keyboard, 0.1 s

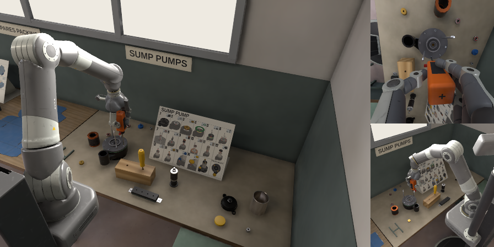R -301 792 1071, 2 100 8, 26 -8 96, 35, tips 0 -21 173, 30 15 176, 0 37 178, -30 16 176. Base. Camera 1029, 3 59 81, 100 -4 0

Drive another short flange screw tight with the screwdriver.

> r2 x15
